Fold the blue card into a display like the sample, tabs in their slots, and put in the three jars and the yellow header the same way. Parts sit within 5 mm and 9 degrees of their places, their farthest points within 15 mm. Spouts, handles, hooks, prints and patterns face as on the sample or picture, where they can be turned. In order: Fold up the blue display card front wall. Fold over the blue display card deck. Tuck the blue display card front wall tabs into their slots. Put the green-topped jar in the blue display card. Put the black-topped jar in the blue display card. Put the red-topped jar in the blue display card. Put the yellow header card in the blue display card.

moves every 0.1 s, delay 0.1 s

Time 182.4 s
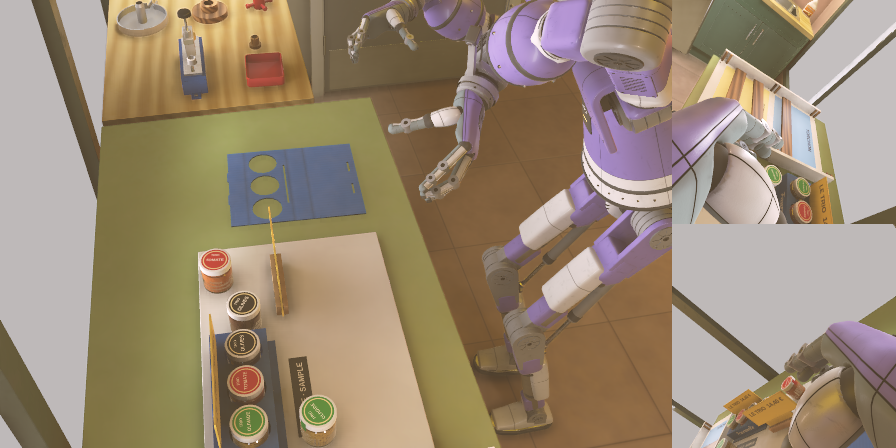C547 R526702562511516402401501489096t515488623i521606624m504606625r487607622e609734621 L530679451410535473464477590096t515512623i521394624m504394625r487393622e588614437

hold
B501502500
B503505501
B506511503
B509517504
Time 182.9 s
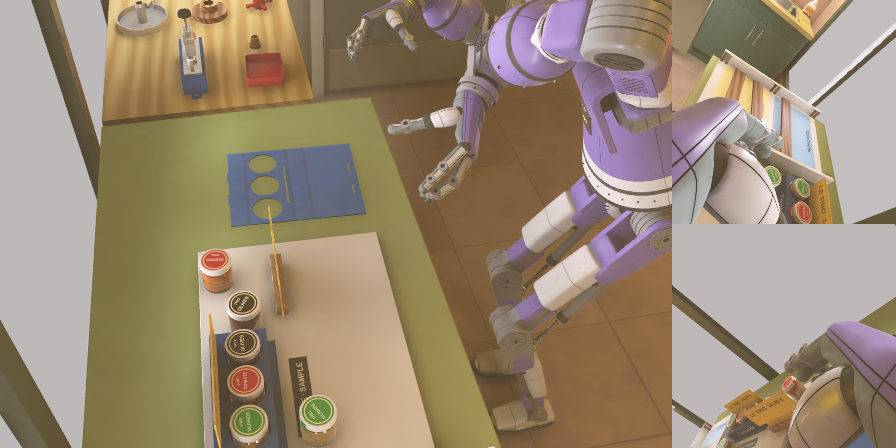C547 R525702561511516402401501489096t515488623i521606624m504606625r487607622e608734620 L529679450410535473464477590096t515512623i521394624m504394625r487393622e587614436

B511522505
B513526506
B516530507
B517533507
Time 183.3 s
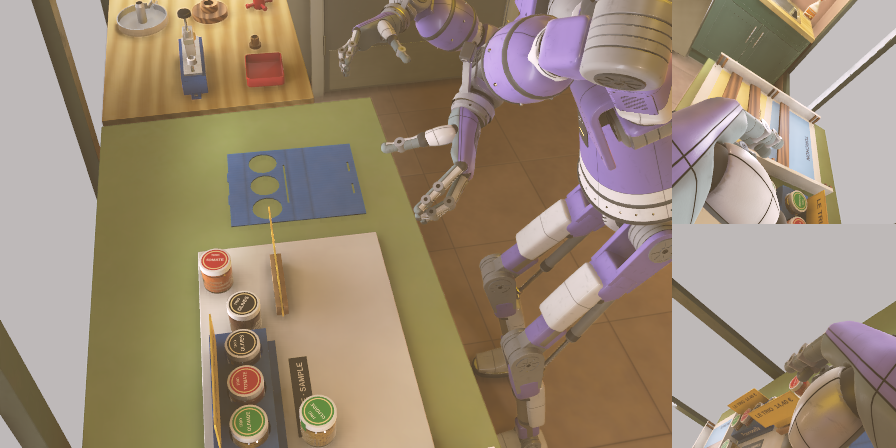C547 R521702549513516402401501487096t515488623i521606624m504606625r487607622e603734610 L526679438411535472462477590096t515512623i521394624m504394625r487393622e585614426

B518536507
B519536508
B519537508
B519537508
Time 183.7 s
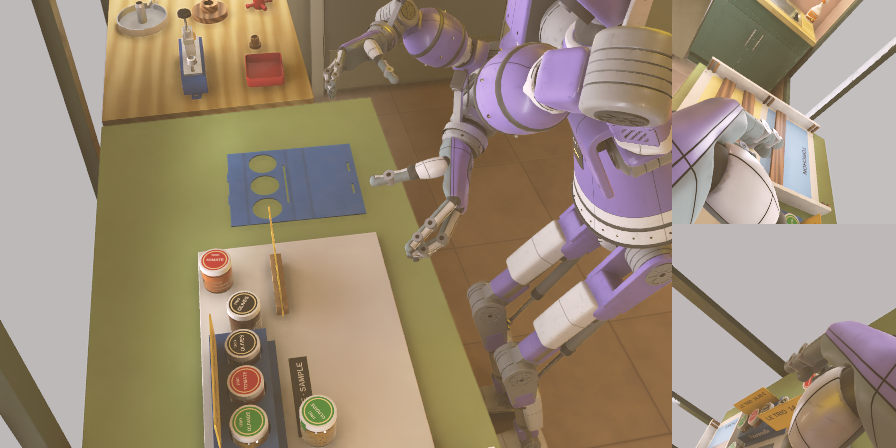C547 R513702530515516402401501485096t515488623i521606624m504606625r487607622e595734594 L522679420412535470460477589096t515512623i521394624m504394625r487393622e581615410

B518535508
B517533508
B515530507
B513526505
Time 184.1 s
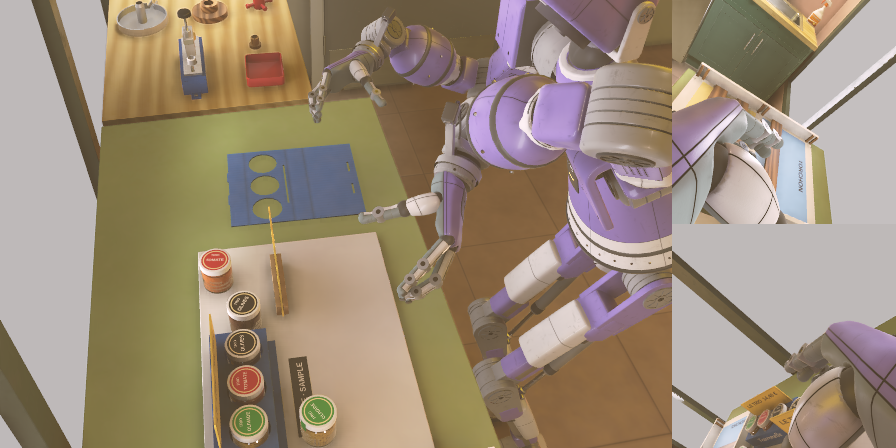C547 R507702512517516403401501483096t515488623i521606624m504606625r487607622e587734577 L518679402412535468458477588096t515512623i521394624m504394625r487393622e577614393

B511521504
B509516504
B506511503
hold
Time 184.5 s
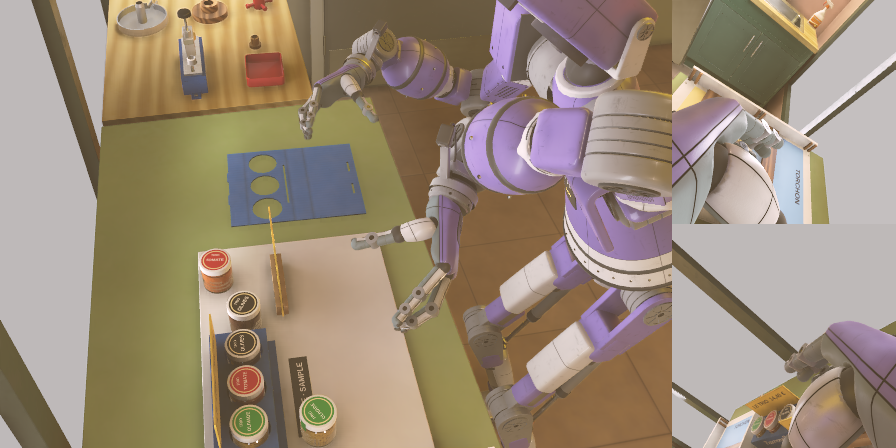C547 R504702502518516403402501482096t515488623i521606624m504606625r487607622e582734567 L516679392413535467457477587096t515512623i521394624m504394625r487393622e575615383

hold
hold
hold
hold
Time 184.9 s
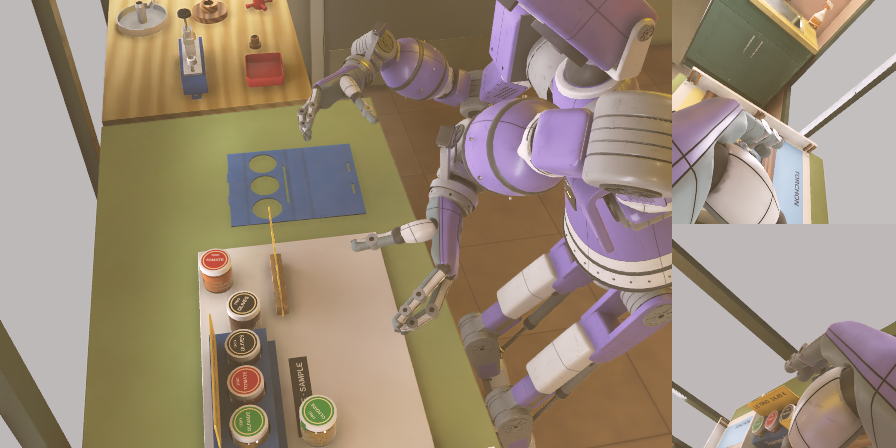C547 R503702502518516403402501482096t515488623i521606624m504606625r487607622e581734566 L516679391413535466457477587096t515512623i521394624m504394625r487393622e575615381

Lt507499500i500495498m500495499r500496499
Lt521487500i502491496m500483495r498483493
Lt520477501m500482494r497483492
Lt514461501i502493497m501482493r497483491
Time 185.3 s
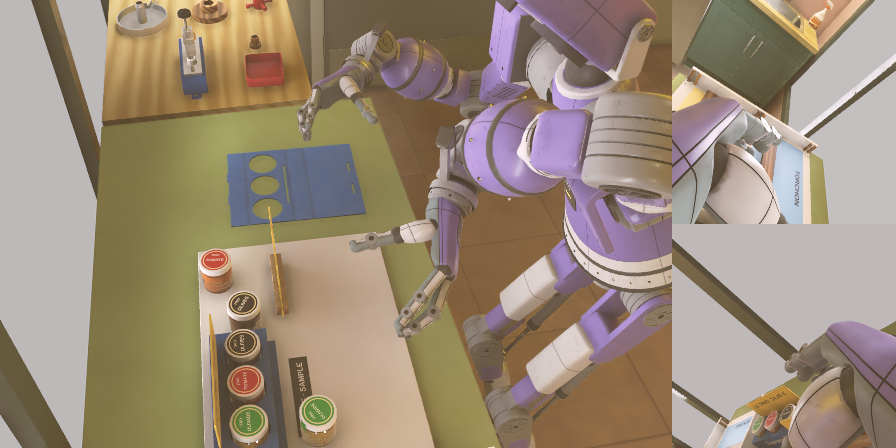C547 R503702501518516403402501482096t515488623i521606624m504606625r487607622e581734566 L516679391413535466457477587096t529505624i522390622m504383623r486383618e575615381

Lt507468500i501493496m501483491r498485490
Lt506474498i501493496m500485491
Lt507486497i501493496m500489493
Lt508492497i501493496m500493496
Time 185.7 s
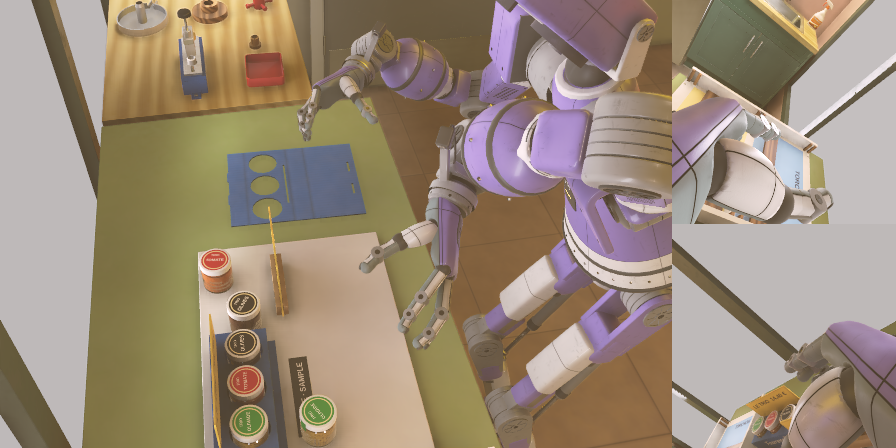C547 R503702501518516403402501482096t515488623i521606624m504606625r487607622e581734566 L516679391413535466457477587079t540468624i523385620m505362612r484365607e575615381

Lt508495497i501493496m500495498
Lt507497497i500493496m500496498
Lt507500498i500493495m500495497
Lt510501496i500493495m500495496
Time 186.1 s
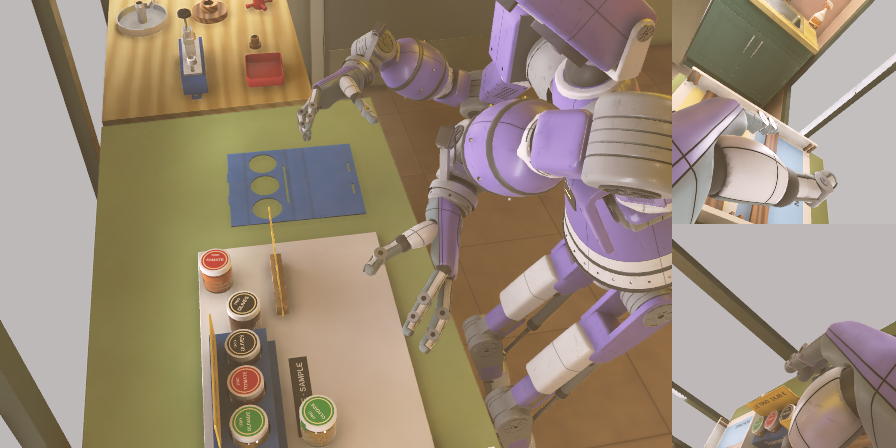C547 R503702501518516403402501482096t515488623i521606624m504606625r487607622e581734566 L516679391413535466457477587079t550461621i524378616m504355609r484364606e575614381

Lt521498489i501493495m500495496
Ri499500500m500493500r500499500 Lt526496485m500496496
Ri497500500m500467494r500480501 Lt525494484i501494495m500496497
Ri495500500m501445473r501448487 Lt522492481i501494495
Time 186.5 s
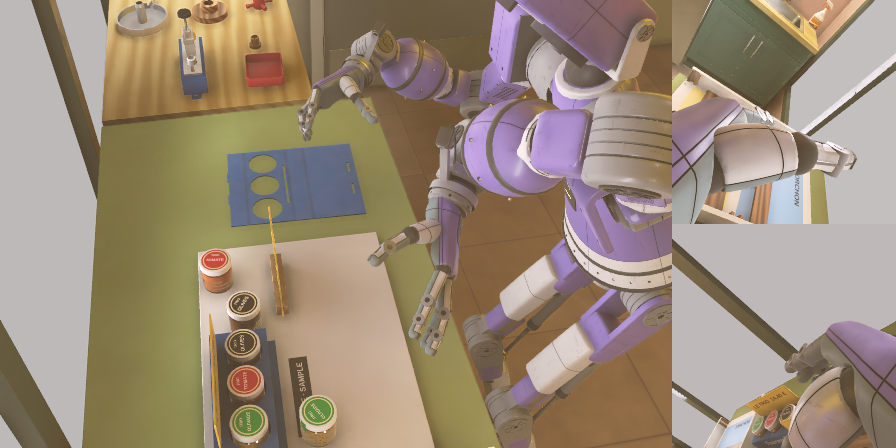C547 R503702501518516403402501482096t515488623i521606624m504602625r487606622e581734566 L516679391413535466457477587084t575459608i525371611m504349604r484364606e575614381

Ri495500500m502449457r502437457 Lt519490478i501494494
Rm502472461r502458447 Lt516490477
Rm501491478r502486461 Lt513489475i500494495
Rm500497491r501498486 Lt508491480
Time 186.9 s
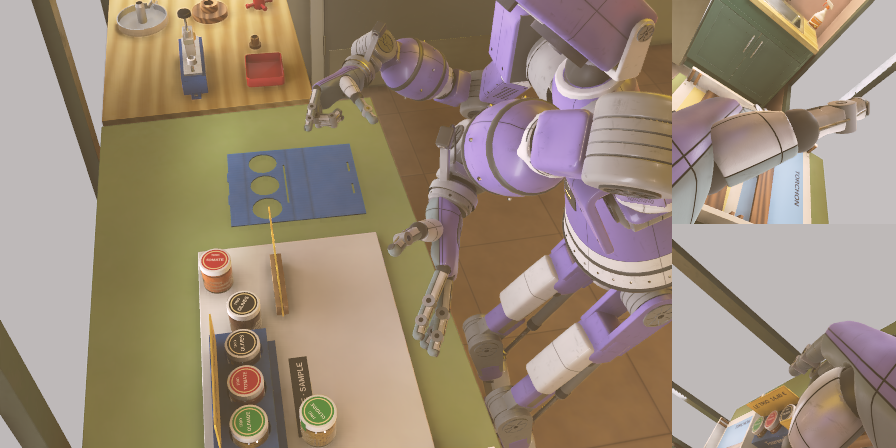C547 R503702501518516403402501482072t515488623i515605624m506544582r489540576e581734566 L516679391413535466457477587075t599447581i525367609m504347602r484364606e575614381

Rm500500494r500500494
hold
hold
hold
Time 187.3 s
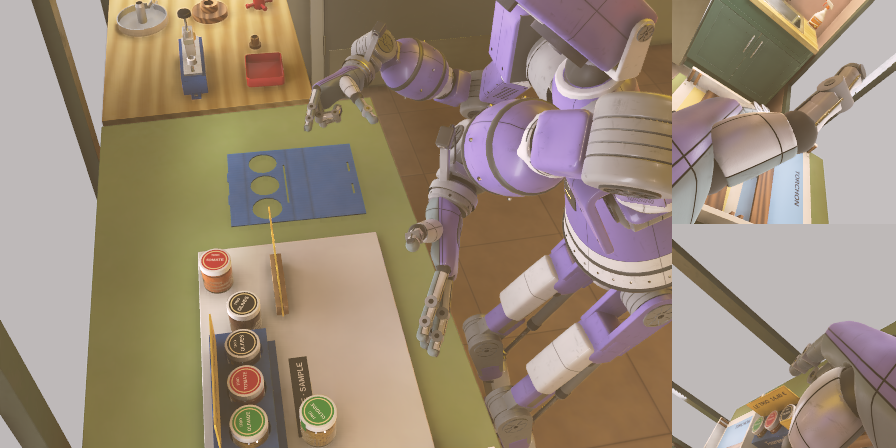C547 R503702501518516403402501482072t515488623i515605624m506544575r490540567e581734566 L516679391413535466457477587069t605440565i525364605m504347602r484364606e575615381

Lt501501500
Lt502502500
Lt502502499
Lt502502499
Lt502502499
hold
Lt501501499
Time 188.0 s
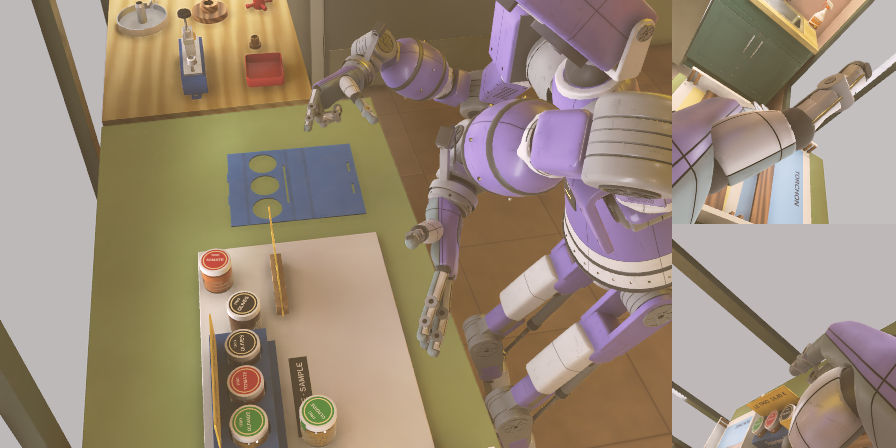C547 R503702501518516403402501482072t515488623i515605624m506544574r490540566e581734566 L516679391413535466457477587072t609443564i525364605m504347602r484364606e575614381

Lt501500498
Lt500499498
Lt500499498
Lt500499498
Lt500499499
hold
hold
Lt500500499
hold
hold
hold
Lt500499500
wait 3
Lt500501500
hold
hold
Lt500500499
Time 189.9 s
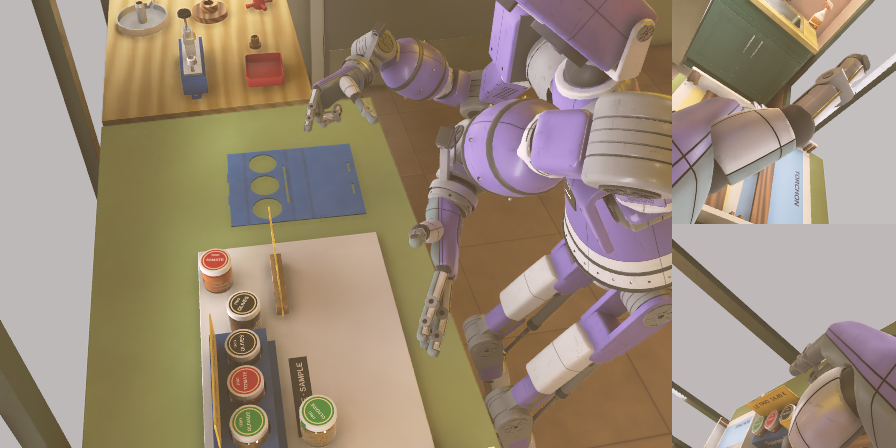C547 R503702501518516403402501482072t515488623i515605624m506544574r490540566e581734566 L516679391413535466457477587071t609441560i525364605m504347602r484364606e575614381

hold
hold
Lt500499500
Lt500499500
hold
Lt500500499
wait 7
L500500498502499501500
L499501494505498504500
L499502489509496507500e511503489
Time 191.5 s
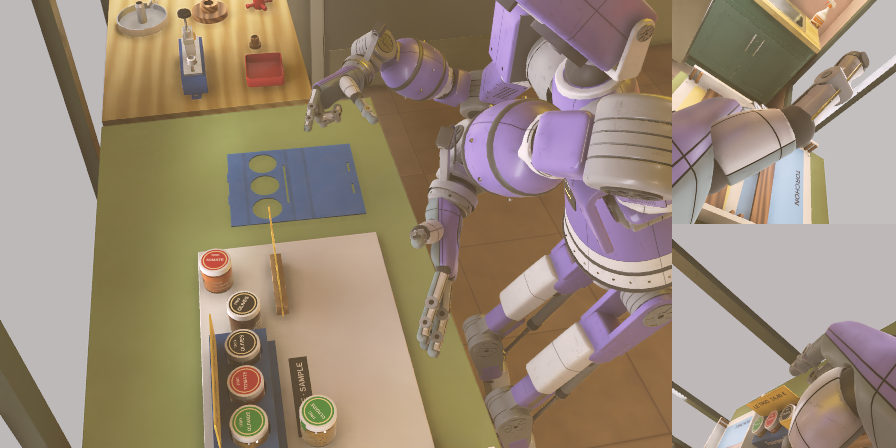C547 R503702501518516403402501482072t515488623i515605624m506544574r490540566e581734566 L515679390413535466457475586070t609440558i525364605m504347602r484364606e575615381

L499503483513494510500e517505484
L499504479518492513500e523509479
L498507477522491515500e527514474
L498510475526489518500e531519471
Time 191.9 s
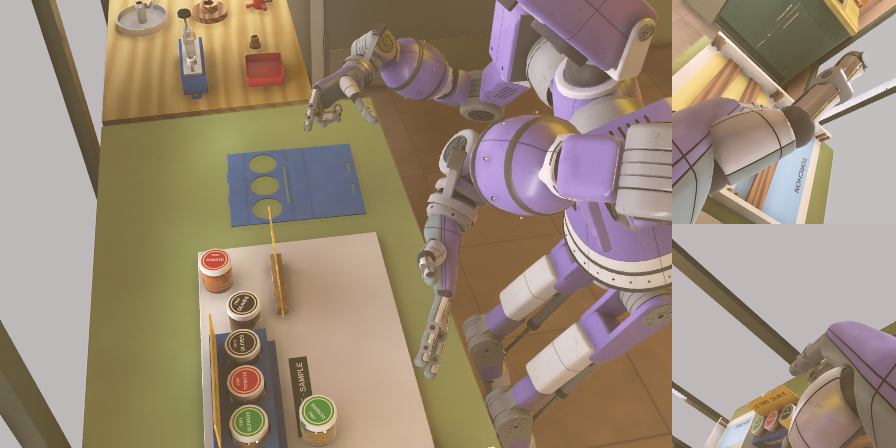C547 R503702501518516403402501482072t515488623i515605624m506544574r490540566e581733566 L515680383411528465455450574070t609440558i525364605m504347602r484364606e582617374

L498513474528488520500e533525470
L497516475532488523500e536532470
L495518479535488524500e536539470
L493521484537488523500e533545473
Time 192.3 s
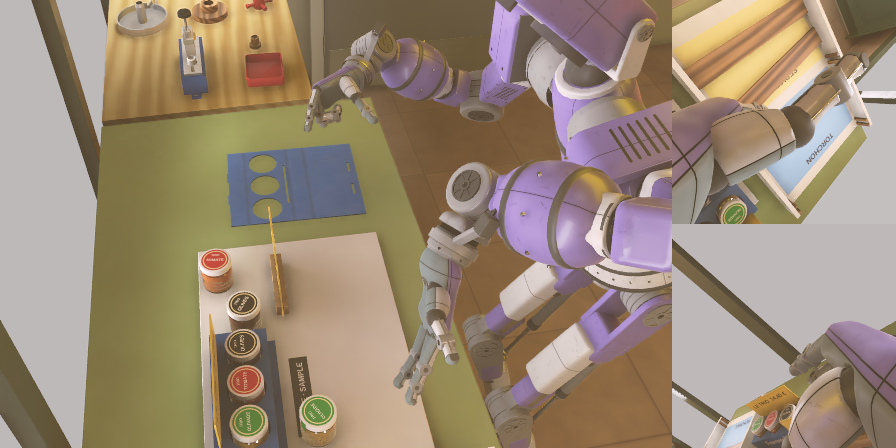C547 R503702501518516403402501482072t515488623i515605624m506544574r490540566e581734566 L513686372410518460467412535070t609440558i525364605m504347602r484364606e595628361

L491524490539489523500e531552476
L488525498539490523500e524555481
L485524506540491522500e519557485
L483524514541493520500e514561490
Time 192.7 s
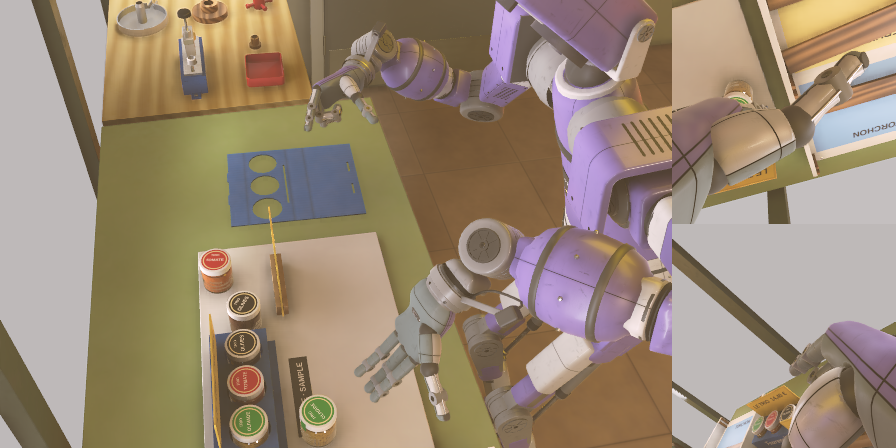C547 R503701501518516403402501482072t515488623i515605624m506544574r490540566e581734566 L509696369412513454498403476070t609440558i525364605m504347602r484364606e608649350

L481521522540496519500e507561495
L479517529537499517500e500557500
L479512534535500515500e496553503
L480508536532502513500e492547506
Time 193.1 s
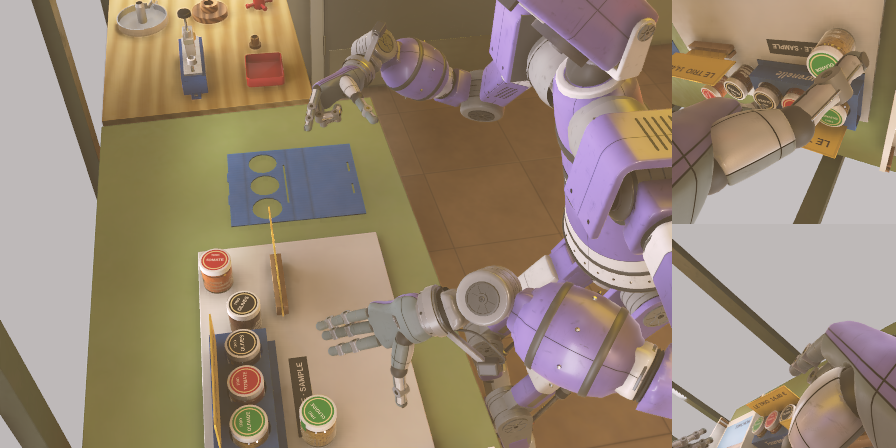C547 R503701501518516403402501482072t515488623i515605624m506544574r490540566e581733566 L501703377412516456521431431070t609440558i525364605m504347602r484364606e612675348

L482503537529503511500e491541507
L485501535525504509500e490534508
L489498530520505507500e491526508
L492498524515504506500e492520507
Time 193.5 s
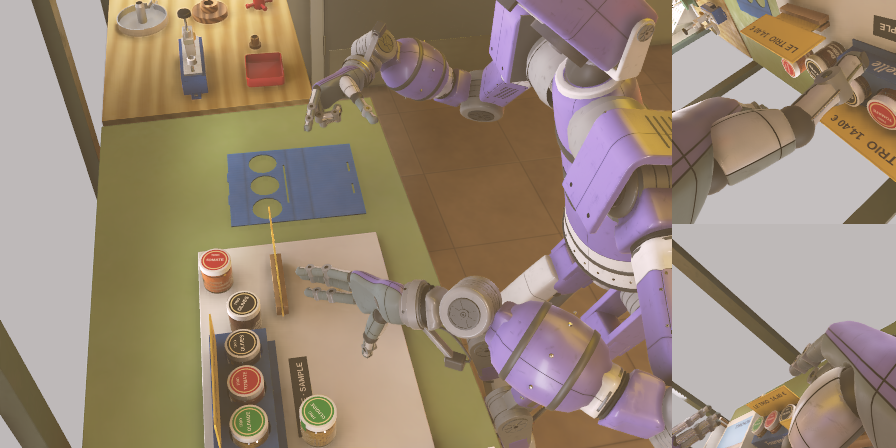C547 R503701501518516403402501482072t515488623i515605624m506544574r490540566e581733566 L493705395407519468526475407070t609440558i525364605m504347602r484364606e607693351

L494498517511503504500
L497498510506502502500
L499499504502501501500
hold
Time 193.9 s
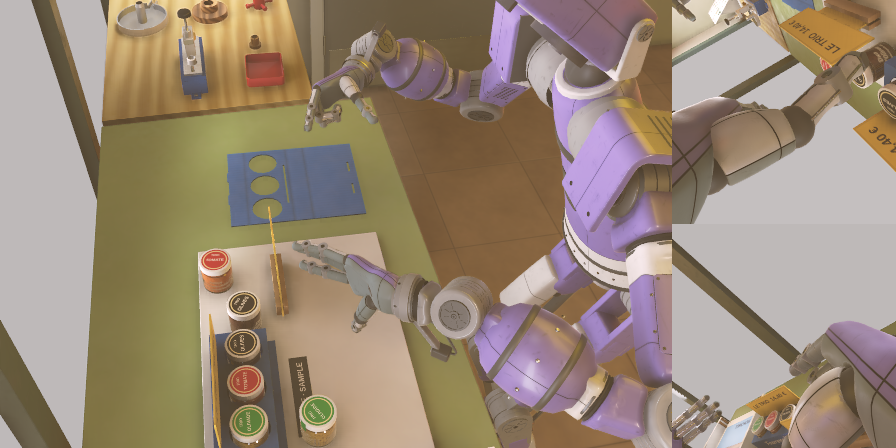C547 R503702501518516403402501482072t515488623i515605624m506544574r490540566e581734566 L491704401405518474524489404070t609440558i525364605m504347602r484364606e605700353

hold
hold
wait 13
R496503502503500500500t500501500i500496501 L501503506501500497500
R490508504507500501500t500506502i500488502 L502507514501500494500
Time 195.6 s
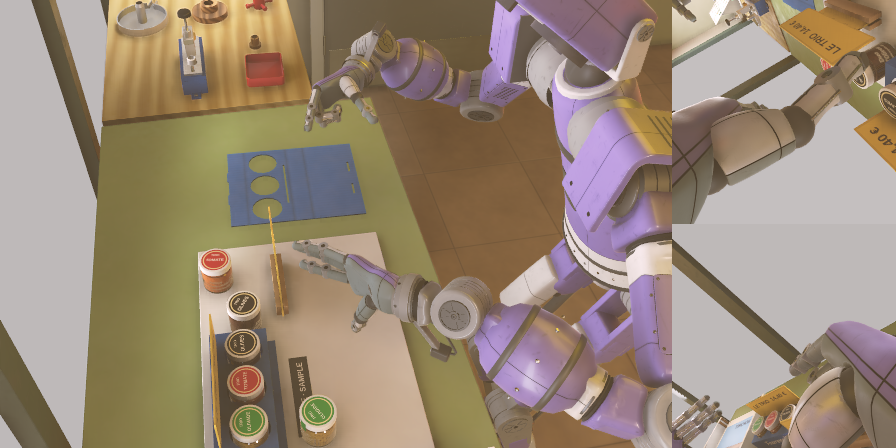C547 R503702501518516403402501482072t515488623i515605624m506544574r490540566e581734566 L491704402405518475524489403070t609440558i525364605m504347602r484364606e605700353

R481515507513499502500t500512501i500483497 L503513527503500489500
R474522509518499502500t500514501i500486495 L505518537504500485500
R468526511522499502500t500511498i500489488 L506521544504500482500
R466528512524499502500t500509493i500493489 L506523546504499481500
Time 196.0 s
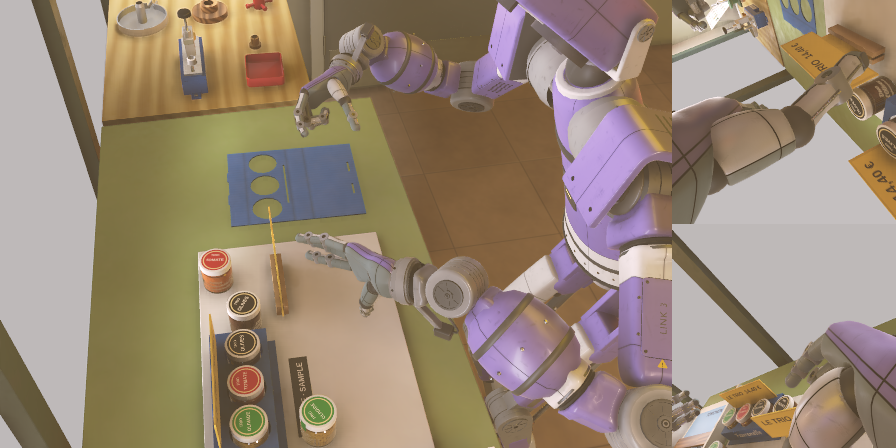C547 R496708504519533407402502481051t515499625i515587622m506544574r490540566e575729570 L493710412409533476522489403070t609440558i525364605m504347602r484364606e598707357

R466528512525500503500t500511486 L506523547505499480500
R466528512525500503500t500510486i500498495 L506523546505500480500
R467528511525499503500t500510497i501492496m500500499r500500499 L506524546505500480500
R467528510525499503500t499498502i500499497m500499500r501500500 L506524547505500480500
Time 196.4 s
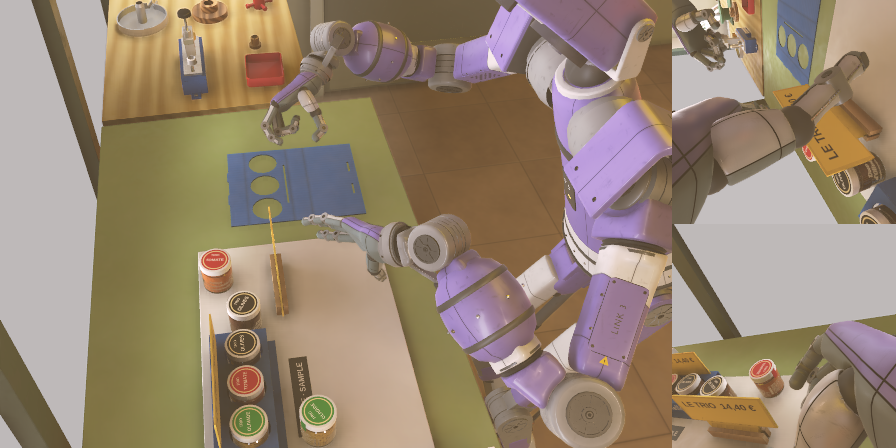C547 R482722510519563425402506481034t516513612i515580611m506544574r490540566e562720573 L496721432422559477520489403070t609440558i525364605m504347602r484364606e581717369

R468527510524500503500t500500497i500501500r500500501 L505524546505500480500
R469527509524500503500i500503499m500500501r500500501 L505524546506500479500
R469527508525500503500 L505525547506499479500
R469528508525499503500t500500497 L505524547505499479500
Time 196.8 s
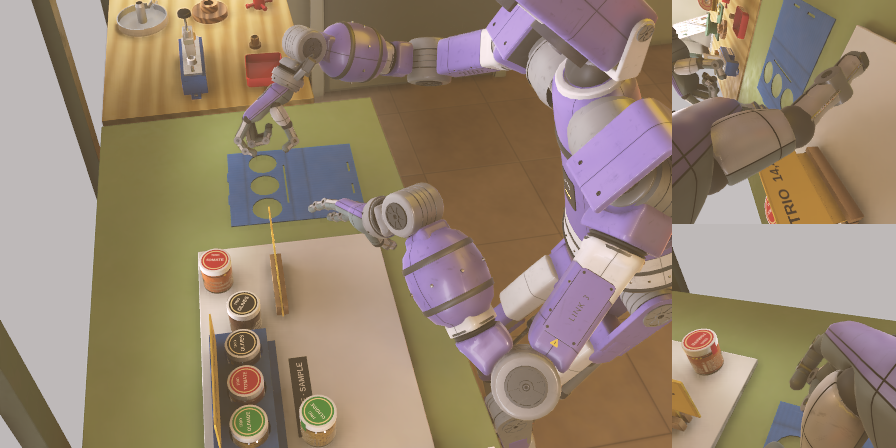C547 R468735516518586453402510482031t515515610i516579609m506543574r490540566e549714569 L499732452444581482517490402070t609440558i525364605m504347602r484364606e567723384

R469528508525499504500 L505524546505500479500
R470528507524499504500t500500499 L504524546506500479500
R474529506521500503500 L504525546506500479500
R480530505516500502500 L504526546506500479500
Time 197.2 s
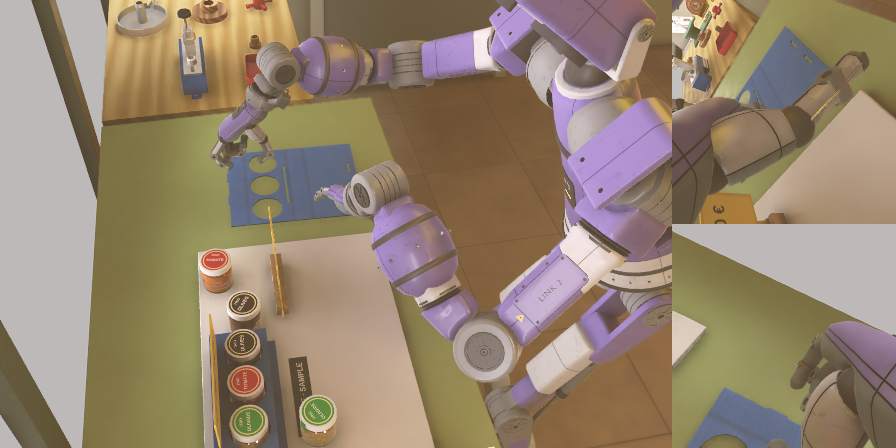C547 R455747521515598487402512485030t516516607i516578607m506544575r490540566e539711560 L503743472472595488515492401070t609440558i525364605m504347602r484364606e558726402

R490524502508500502500 L504527539505500482500
R497519500503500501500 L504528533504500486500
R500510499 L502524518502499493500
L501518506
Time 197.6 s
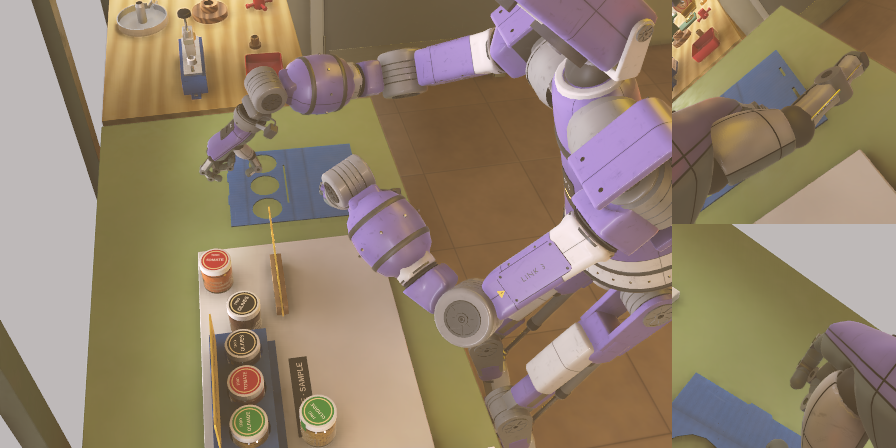C547 R449757523513599502402513487030t516516607i516578607m506544575r490540566e535712554 L506755490499600494513494401070t609440558i525364605m504347602r484364606e554727417

L500510500501500500500
hold
hold
hold
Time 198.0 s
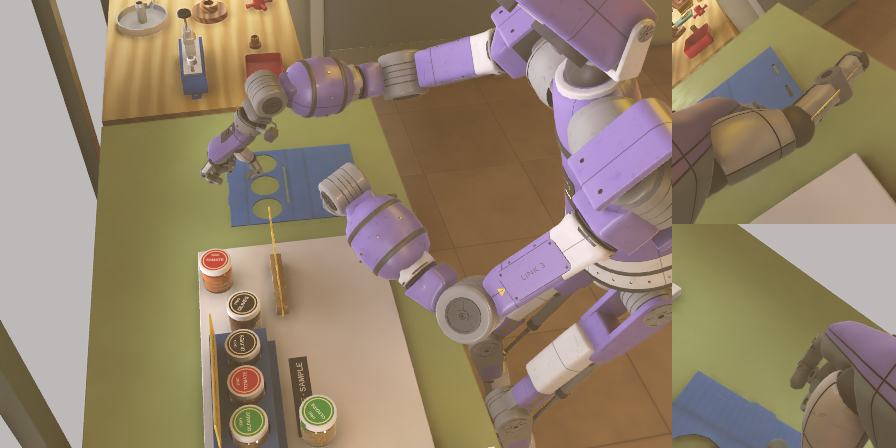C547 R449758523513599502402513487030t516516607i516578607m506544575r490540566e536712554 L506760491501600495513495401070t609440558i525364605m504347602r484364606e555728418

R500501499 L499504500
R500502496 L499509500502500500500
R501505493 L499516500504500501500
R501507490 L498521499505499501500
R502509487500499500500 L498523499505499501500
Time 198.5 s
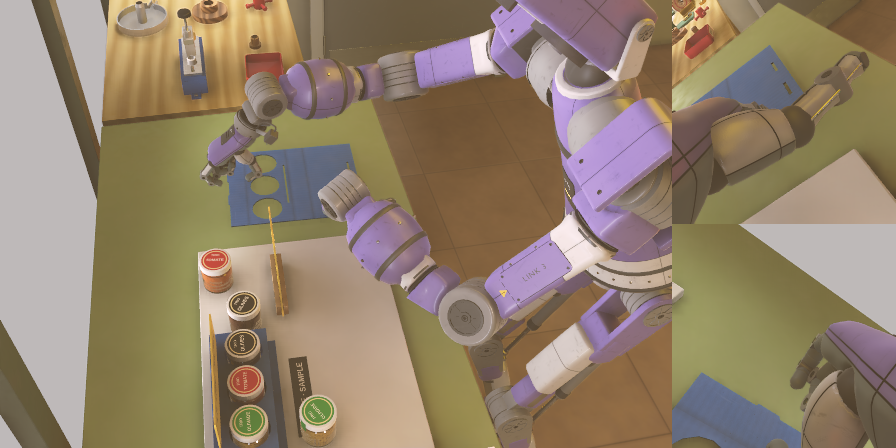C547 R449759521513599501402513487030t516516607i516578607m506544575r490540566e536713553 L506764492500600498514498401070t609440558i525364605m504347602r484364606e557730418

R502510484 L498522499
R502510484 L499519499
R501510484 L500516498
R501510486 L501515497i501497497
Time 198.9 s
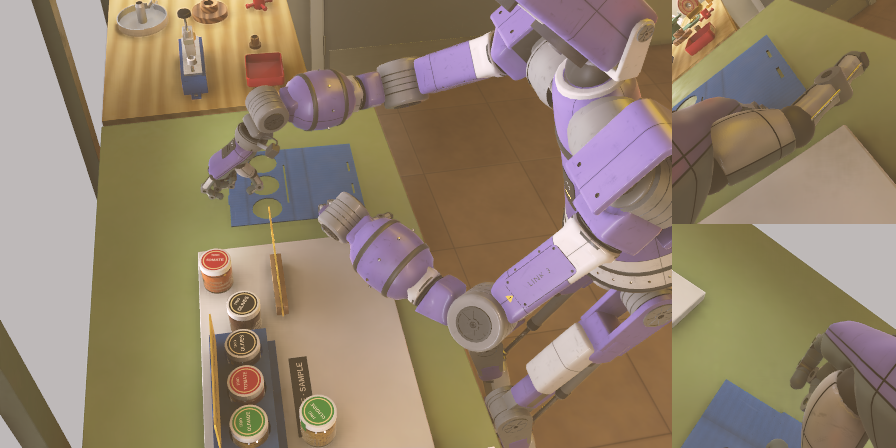C547 R450763515513599502402513486030t516516607i516578607m506544575r490540566e535715550 L505773491500600503514503401070t609440558i525363605m504347602r484363605e560733418

R501508488 L502517496498500499500i501496495r500503503
R500506492 L502517496i501495494r499507507
R499504496 L501515497i501497496m500503503r499509509
L501513498m499505505r499511511
